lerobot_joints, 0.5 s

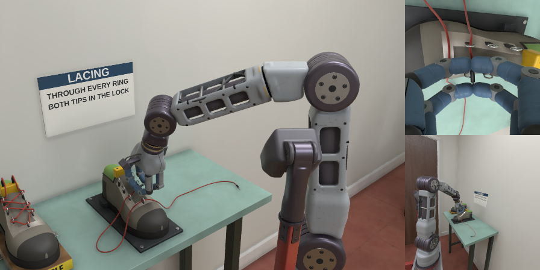R joints -48 -1 114 -16 50 43, 675 318 117, 36 10 -93, 90 21 37, 0, tips 18 -8 130, 18 5 130, -18 7 132, -18 -7 132. Torso joints 174. Base. Camera -189 696 697, 76 -51 -41, -55 -84 2
{"j1.pos": -47.9, "j2.pos": -0.8, "j3.pos": 113.5, "j4.pos": -15.5, "j5.pos": 49.5, "j6.pos": 42.6, "grip.pos": 0, "thumb_x.pos": 18.5, "thumb_y.pos": -7.5, "thumb_z.pos": 130.0, "index_x.pos": 18.4, "index_y.pos": 5.4, "index_z.pos": 130.0, "middle_x.pos": -18.4, "middle_y.pos": 7.2, "middle_z.pos": 131.9, "ring_x.pos": -18.4, "ring_y.pos": -6.9, "ring_z.pos": 131.6, "t1.pos": 173.6, "forward.pos": 0.0, "left.pos": 0.0, "turn_left.pos": 0.0}

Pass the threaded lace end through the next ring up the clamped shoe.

{"j1.pos": -43.4, "j2.pos": -4.6, "j3.pos": 106.8, "j4.pos": -24.2, "j5.pos": 60.5, "j6.pos": 29.1, "grip.pos": 0, "thumb_x.pos": 18.5, "thumb_y.pos": -6.4, "thumb_z.pos": 129.7, "index_x.pos": 18.4, "index_y.pos": 3.3, "index_z.pos": 128.5, "middle_x.pos": -18.4, "middle_y.pos": 1.6, "middle_z.pos": 128.9, "ring_x.pos": -18.4, "ring_y.pos": -0.8, "ring_z.pos": 128.8, "t1.pos": 173.6, "forward.pos": 0.1, "left.pos": 0.0, "turn_left.pos": 0.0}
